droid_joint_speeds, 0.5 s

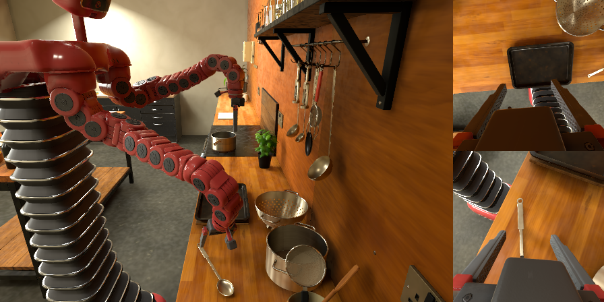R joints -1 24 18 1 25 -36 -141, 574 -283 91, -21 44 -87, 95 32 -6, 80. L joints 47 37 -29 5 21 -40 20, 655 169 387, 0 0 -100, 0 -100 0, 80. Torso joints 879. Camera 624 -1074 717, -1 94 -34, 100 1 -1

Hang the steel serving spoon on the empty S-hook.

[-0.07, 0.00, 0.05, -0.02, -0.02, 0.02, -0.29, 0.00, 0.00, 0.00, 0.00, 0.00, 0.00, 0.00, 0.00, 0.00, 0.002]
